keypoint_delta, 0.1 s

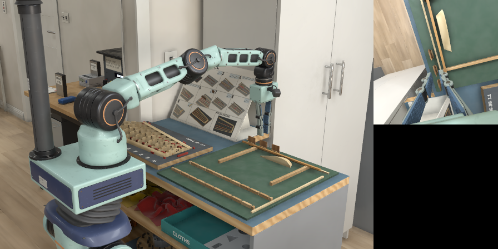R 291 614 1718, 4 100 3, -76 5 -65, 21. Base. Camera 701, 0 33 95, 100 1 0

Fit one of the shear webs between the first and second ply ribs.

R502512502501500503501501503 B500500500
